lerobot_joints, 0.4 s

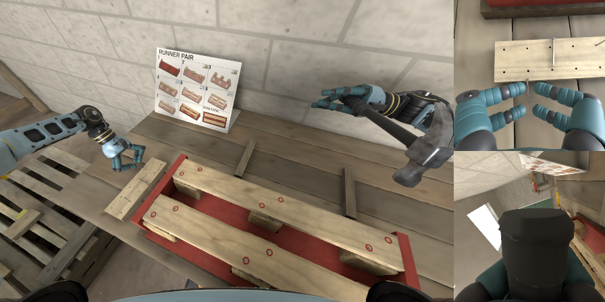R joints 89 70 -99 74 7 74 -82, 542 -278 259, 22 98 3, -31 10 -95, 0, tips 18 24 127, 19 33 141, -19 16 141, -19 -10 139. L joints 87 57 -109 65 -53 81 153, 485 341 -6, -22 -45 -87, -90 45 -1, 9, tips 19 13 109, 19 -13 109, -19 -12 109, -19 12 109. Torso joints 633. Base. Head 0 50. Camera 131 0 516, 63 0 -77, 0 -100 0
{"right_j1.pos": 89.2, "right_j2.pos": 70.2, "right_j3.pos": -98.9, "right_j4.pos": 74.3, "right_j5.pos": 6.9, "right_j6.pos": 74.0, "right_j7.pos": -81.9, "right_grip.pos": 0, "right_thumb_x.pos": 18.3, "right_thumb_y.pos": 23.8, "right_thumb_z.pos": 126.5, "right_index_x.pos": 18.6, "right_index_y.pos": 33.4, "right_index_z.pos": 141.1, "right_middle_x.pos": -18.6, "right_middle_y.pos": 15.5, "right_middle_z.pos": 140.6, "right_ring_x.pos": -18.6, "right_ring_y.pos": -10.4, "right_ring_z.pos": 139.4, "left_j1.pos": 86.8, "left_j2.pos": 56.5, "left_j3.pos": -109.3, "left_j4.pos": 65.2, "left_j5.pos": -53.4, "left_j6.pos": 80.7, "left_j7.pos": 153.3, "left_grip.pos": 8, "left_thumb_x.pos": 18.6, "left_thumb_y.pos": 13.0, "left_thumb_z.pos": 109.3, "left_index_x.pos": 18.6, "left_index_y.pos": -12.5, "left_index_z.pos": 108.7, "left_middle_x.pos": -18.6, "left_middle_y.pos": -12.2, "left_middle_z.pos": 108.6, "left_ring_x.pos": -18.6, "left_ring_y.pos": 12.3, "left_ring_z.pos": 109.1, "t1.pos": 633.2, "forward.pos": 0.0, "left.pos": 0.0, "turn_left.pos": 0.0, "pan.pos": 0.1, "tilt.pos": 50.4}

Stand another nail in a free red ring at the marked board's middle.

{"right_j1.pos": 89.9, "right_j2.pos": 70.4, "right_j3.pos": -99.4, "right_j4.pos": 74.5, "right_j5.pos": 6.0, "right_j6.pos": 73.7, "right_j7.pos": -79.2, "right_grip.pos": 0, "right_thumb_x.pos": 18.0, "right_thumb_y.pos": 55.8, "right_thumb_z.pos": 89.5, "right_index_x.pos": 18.6, "right_index_y.pos": -25.2, "right_index_z.pos": 123.0, "right_middle_x.pos": -19.6, "right_middle_y.pos": 1.0, "right_middle_z.pos": 137.1, "right_ring_x.pos": -18.6, "right_ring_y.pos": -10.0, "right_ring_z.pos": 139.4, "left_j1.pos": 93.2, "left_j2.pos": 58.9, "left_j3.pos": -110.5, "left_j4.pos": 77.8, "left_j5.pos": -63.9, "left_j6.pos": 82.7, "left_j7.pos": 150.0, "left_grip.pos": 9, "left_thumb_x.pos": 18.6, "left_thumb_y.pos": 13.1, "left_thumb_z.pos": 108.8, "left_index_x.pos": 18.6, "left_index_y.pos": -12.7, "left_index_z.pos": 108.7, "left_middle_x.pos": -18.6, "left_middle_y.pos": -11.7, "left_middle_z.pos": 108.5, "left_ring_x.pos": -18.6, "left_ring_y.pos": 12.1, "left_ring_z.pos": 108.5, "t1.pos": 634.2, "forward.pos": 0.0, "left.pos": 0.1, "turn_left.pos": 0.0, "pan.pos": 0.0, "tilt.pos": 50.4}
